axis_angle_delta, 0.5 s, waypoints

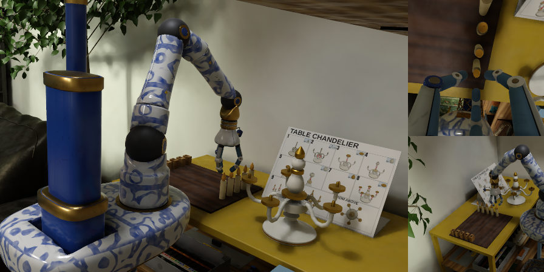R 457 15 130, 0 0 -100, -38 -92 0, 37, tips 0 -27 146, 23 13 146, -23 13 147. Base. Camera -631 -772 582, 75 62 -25, 65 -76 7

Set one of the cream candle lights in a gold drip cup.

position: 0.0 -0.1 -7.4; rotation: -0.92 -0.39 -0.10 0.4; gripper: 3.8; thumb: 0.0 0.0 0.0; index: 0.1 0.0 0.0; middle: 0.0 0.0 0.0
base: 0.0 0.0 0.0
